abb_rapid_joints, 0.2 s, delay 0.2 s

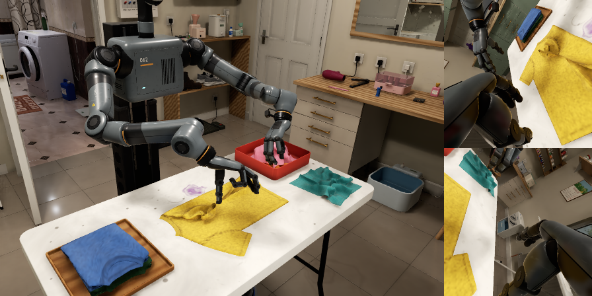R joints 41 32 -27 79 57 -51 -41, 746 -151 182, 43 -2 -90, 47 86 20, 96, tips 17 -9 123, 29 104 124, 6 105 125, -13 40 66. L joints 44 43 -36 88 77 -60 -54, 675 133 181, 34 0 -94, -14 99 -5, 48, tips 17 -15 124, 26 -79 125, 6 -79 124, -13 -40 67. Torso joints 658. Base. Camera 1312 -777 735, -64 63 -43, 69 72 4
T_ROB_R: MoveAbsJ [41.1,31.8,-26.7,79.1,56.6,-50.8,-41.0], vmax, fine, tool0;
T_ROB_R: g_MoveTo 96.0;
T_ROB_R: Set_thumb [16.7,-9.1,123.1];
T_ROB_R: Set_index [28.9,104.1,124.1];
T_ROB_R: Set_middle [5.6,104.7,124.8];
T_ROB_R: Set_ring [-13.1,39.9,66.2];
T_ROB_L: MoveAbsJ [44.0,43.2,-35.9,88.5,76.8,-60.3,-53.9], vmax, fine, tool0;
T_ROB_L: g_MoveTo 47.5;
T_ROB_L: Set_thumb [16.6,-15.0,123.6];
T_ROB_L: Set_index [26.5,-79.0,124.7];
T_ROB_L: Set_middle [5.6,-79.0,124.4];
T_ROB_L: Set_ring [-13.1,-40.2,66.8];
Set_torso [657.6];
Set_base [0.0,0.0,0.0];

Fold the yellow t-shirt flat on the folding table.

T_ROB_R: MoveAbsJ [35.4,30.4,-26.7,85.1,43.9,-51.6,-24.3], vmax, fine, tool0;
T_ROB_R: g_MoveTo 85.1;
T_ROB_R: Set_thumb [16.7,-4.1,124.0];
T_ROB_R: Set_index [27.8,97.3,125.2];
T_ROB_R: Set_middle [5.6,97.2,124.8];
T_ROB_R: Set_ring [-13.1,39.9,67.2];
T_ROB_L: MoveAbsJ [32.7,45.7,-34.8,100.4,63.3,-51.3,-34.4], vmax, fine, tool0;
T_ROB_L: g_MoveTo 45.2;
T_ROB_L: Set_thumb [16.9,-15.6,123.6];
T_ROB_L: Set_index [26.5,-77.0,124.7];
T_ROB_L: Set_middle [5.6,-77.0,124.4];
T_ROB_L: Set_ring [-13.1,-40.2,67.3];
